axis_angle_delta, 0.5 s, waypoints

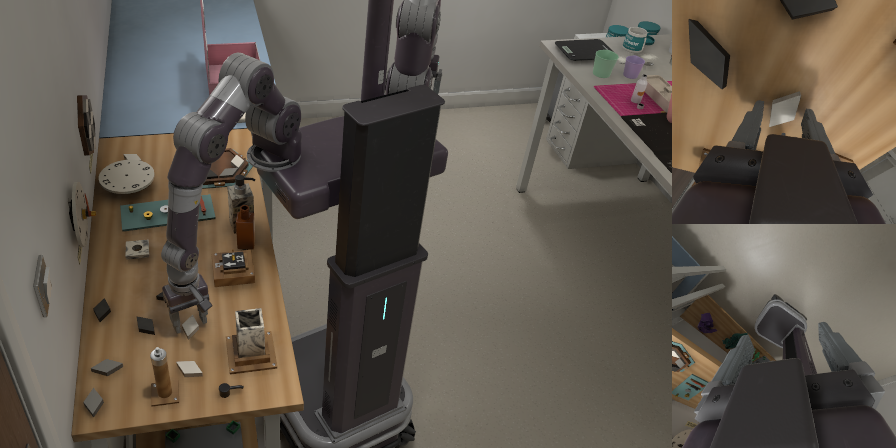R 244 -364 277, 0 0 -100, -68 -73 0, 94. L -73 480 27, 1 -1 -100, -1 -100 1, 56. Base. Camera -1233 800 1336, 65 -40 -64, -49 -87 5

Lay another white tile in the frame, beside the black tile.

right position: 0.0 0.0 0.0; rotation: 0.51 0.86 -0.04 0.1
left position: 0.0 0.1 -0.8; rotation: 0.94 0.33 0.00 0.2
base: 0.0 0.0 0.0
